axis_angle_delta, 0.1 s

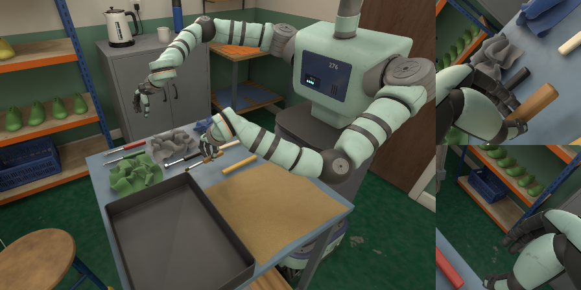R 652 -340 133, 23 6 -97, 26 -97 0, 38, tips 13 14 105, 18 64 105, 3 64 105. L 525 -64 58, 0 0 -100, -15 99 0, 11, tips 12 -26 104, 18 -48 105, 3 -50 105. Base. Camera 829 481 576, -42 -68 -60, -85 53 -1

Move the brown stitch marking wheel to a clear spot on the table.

right position: 0.0 0.0 0.0; gripper: 3.8; thumb: 0.0 0.0 0.0; index: 0.0 0.0 0.0; middle: 0.0 0.0 0.0
left position: -2.3 1.4 0.5; rotation: -0.05 0.03 1.00 8.3; gripper: 0.0; thumb: 0.2 -1.9 -0.7; index: -0.2 1.3 -0.5; middle: 0.0 0.5 -0.2
base: 0.0 0.0 0.0
